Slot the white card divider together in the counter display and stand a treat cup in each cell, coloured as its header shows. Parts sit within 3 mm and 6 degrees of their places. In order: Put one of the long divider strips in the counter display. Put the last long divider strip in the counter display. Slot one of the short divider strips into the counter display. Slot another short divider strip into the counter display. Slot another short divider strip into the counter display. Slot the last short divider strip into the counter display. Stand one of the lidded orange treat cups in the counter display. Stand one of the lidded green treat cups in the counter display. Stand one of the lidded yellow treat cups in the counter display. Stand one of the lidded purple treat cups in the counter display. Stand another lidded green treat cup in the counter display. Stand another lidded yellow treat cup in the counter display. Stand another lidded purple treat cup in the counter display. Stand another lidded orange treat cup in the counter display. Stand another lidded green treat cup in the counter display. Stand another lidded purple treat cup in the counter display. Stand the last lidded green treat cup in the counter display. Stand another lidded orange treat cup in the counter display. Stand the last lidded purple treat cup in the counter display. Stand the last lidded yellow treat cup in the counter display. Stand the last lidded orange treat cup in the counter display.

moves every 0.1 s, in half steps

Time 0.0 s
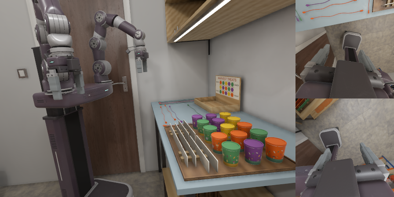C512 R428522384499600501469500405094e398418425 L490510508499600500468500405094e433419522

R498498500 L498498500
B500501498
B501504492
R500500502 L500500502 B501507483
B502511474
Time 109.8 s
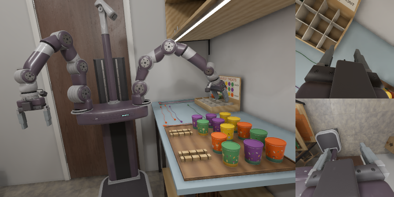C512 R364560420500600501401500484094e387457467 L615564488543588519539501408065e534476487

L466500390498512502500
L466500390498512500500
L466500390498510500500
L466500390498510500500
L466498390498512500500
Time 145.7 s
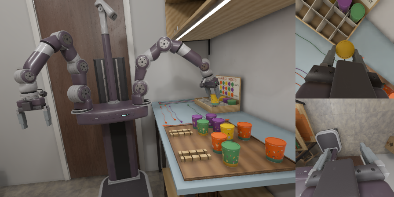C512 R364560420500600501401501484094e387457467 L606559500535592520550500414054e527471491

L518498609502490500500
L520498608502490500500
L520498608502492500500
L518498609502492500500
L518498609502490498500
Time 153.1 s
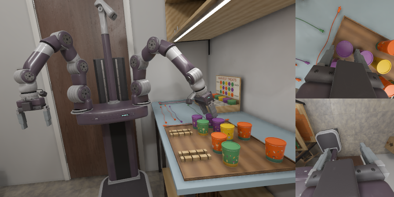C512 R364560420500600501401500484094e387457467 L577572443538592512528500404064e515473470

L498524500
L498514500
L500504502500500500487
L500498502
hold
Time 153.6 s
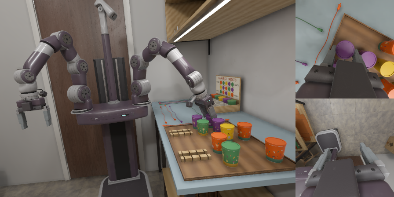C512 R364560420500600501401500484094e387457467 L577575443538592512528500404054e516475469

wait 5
L499496504
hold
L498498502
hold
hold
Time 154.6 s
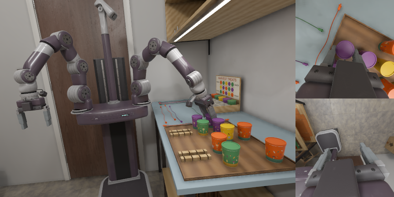C512 R364560420500600501401500484094e387457467 L577575444538592512528500404054e516475469

L500462500
L501430504
L502424514498498500500
L509440527500496500500
L520462547500492500500
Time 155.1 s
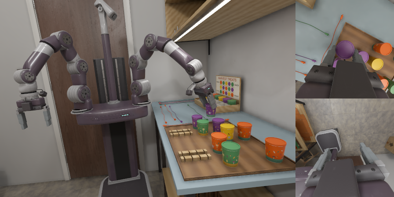C512 R364560420500600501401501484094e387457467 L578560448538592512530500405054e511468474

L528484570500488500500
L537494589500486500500
L541496599502486500500
L542498605502484500500
L542500605502484500500
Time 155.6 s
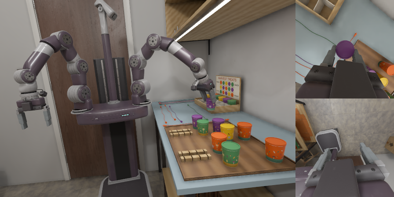C512 R364560420500600501401501484094e387457467 L589559472536592516542500409054e514467482

L542500605502484498500
L542498605502484498500
L542498605502484500500
L542498605502484500500
L542500605502484498500
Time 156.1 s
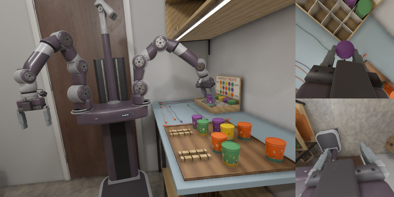C512 R364560420500600501401501484094e387457467 L600559499533592521555500416054e522469490

L542498605502484498500
L539498603502484500500
L539498603502484500500
L542500605502484498500
L542500605502484498500
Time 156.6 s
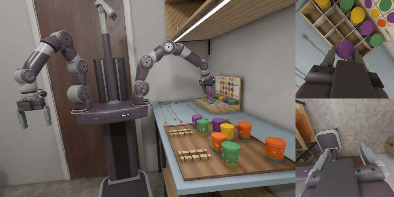C512 R364560421500600501401501484094e387457467 L610560524530592525565500424054e532474500

L541498603502484498500
L539498601502484498500
L537502591502488500500
L533506580502492500500
L528508556
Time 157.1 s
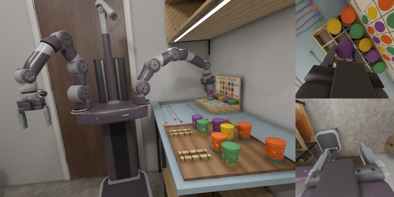C512 R365560421500600501401501484094e387457467 L621561551526592529574500433054e543485512

L518506534502498498500
L509502515
hold
L500498500
hold
L500502500
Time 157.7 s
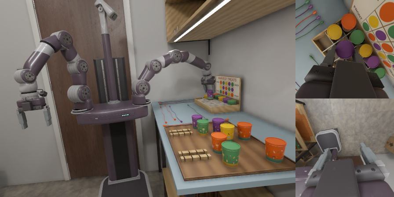C512 R364560421500600501401500484094e387457467 L623562554527592529574500433054e546488515

L500522502502498500500
L501544504
L502550502
L502540502
L500526502
